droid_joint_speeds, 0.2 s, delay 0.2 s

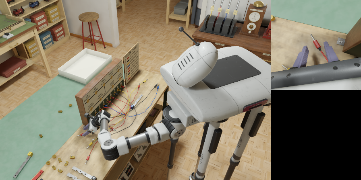R joints -3 87 108 106 146 74 -98, 695 -415 860, 66 -26 -71, -35 -94 1, 44. Torso joints 676. Base. Camera 716 709 2157, -26 -71 -66, -93 37 -3

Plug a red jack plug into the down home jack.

[0.03, -0.02, 0.01, -0.07, 0.01, -0.03, 0.02, 0.72, 0.000, 0.000, 0.000, 0.00]
